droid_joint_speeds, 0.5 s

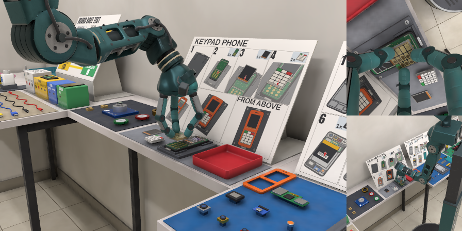R joints 7 5 92 -38 -84 -108, 421 -111 53, 0 0 -100, -18 98 0, 29, tips 0 -25 152, 17 10 151, -20 12 152. Torso joints 812. Base. Camera -263 -535 310, 81 52 -26, 53 -85 -2

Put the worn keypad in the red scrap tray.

[0.35, 0.07, -0.08, 0.07, 0.22, -0.28, 0.90, 0.000, 0.000, 0.000, 0.000, 0.000, 0.000, 0.000, 0.000, 0.000, 0.000, 0.000, 0.000, 0.000]
